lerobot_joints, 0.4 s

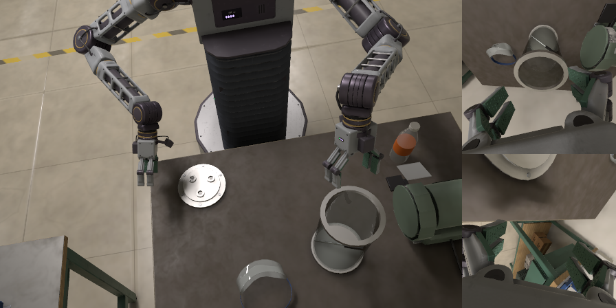R joints -15 61 -4 125 -160 65 -46, 528 -421 131, 63 -21 -75, 76 1 64, 112. L joints 75 26 -50 76 -129 94 -126, 768 166 397, 45 -5 -89, -27 94 -19, 105. Torso joints 250. Camera 1191 -125 1294, -52 0 -86, 14 99 -9
{"right_j1.pos": -15.1, "right_j2.pos": 60.5, "right_j3.pos": -4.5, "right_j4.pos": 124.9, "right_j5.pos": -159.7, "right_j6.pos": 64.9, "right_j7.pos": -46.3, "right_grip.pos": 100, "left_j1.pos": 74.6, "left_j2.pos": 25.6, "left_j3.pos": -49.9, "left_j4.pos": 76.1, "left_j5.pos": -128.6, "left_j6.pos": 93.8, "left_j7.pos": -126.0, "left_grip.pos": 94, "t1.pos": 249.8}

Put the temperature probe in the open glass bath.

{"right_j1.pos": -14.9, "right_j2.pos": 60.5, "right_j3.pos": -4.5, "right_j4.pos": 124.8, "right_j5.pos": -159.7, "right_j6.pos": 65.0, "right_j7.pos": -46.4, "right_grip.pos": 100, "left_j1.pos": 69.1, "left_j2.pos": 34.6, "left_j3.pos": -47.5, "left_j4.pos": 95.5, "left_j5.pos": -129.5, "left_j6.pos": 93.3, "left_j7.pos": -118.4, "left_grip.pos": 100, "t1.pos": 249.6}
